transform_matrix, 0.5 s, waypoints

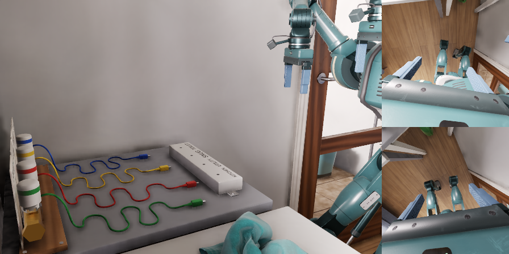R 342 -87 236, 0 0 -100, 0 -100 0, 110. L 247 150 314, 0 0 -100, 0 -100 0, 110. Base. Camera 838 948 418, -14 -95 -28, -99 15 0
right matrix: 1.000 0.000 0.000 0.342 0.000 -1.000 0.000 -0.087 0.000 0.000 -1.000 0.236; gripper: 0.110
left matrix: 1.000 0.002 0.001 0.247 0.002 -1.000 -0.002 0.150 0.001 0.002 -1.000 0.314; gripper: 0.110
base: 0.000 0.000 0.000

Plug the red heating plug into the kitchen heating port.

base: 0.024 0.015 0.000
